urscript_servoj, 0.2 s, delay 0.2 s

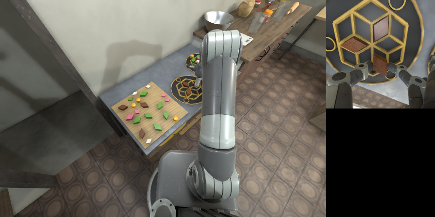R joints -5 47 -14 82 -3 59 -12, 711 -48 67, 4 -1 -100, 96 -27 5, 31, tips 0 -29 176, 30 114 166, 0 25 178, -30 113 165. Torso joints 729. Camera 9 161 784, 53 4 -84, 7 -100 0
servoj([-0.0903, 0.8185, -0.2439, 1.4292, -0.0513, 1.0234, -0.2104])
rq_move(203)
set_thumb([0.000, -0.029, 0.176])
set_index([0.030, 0.114, 0.166])
set_middle([0.000, 0.025, 0.178])
set_ring([-0.030, 0.113, 0.165])
set_torso([0.729])

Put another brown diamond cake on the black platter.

servoj([-0.0921, 0.8237, -0.2427, 1.4346, -0.0464, 1.0064, -0.2052])
rq_move(227)
set_thumb([0.000, -0.027, 0.175])
set_middle([0.000, 0.020, 0.176])
set_ring([-0.030, 0.114, 0.166])
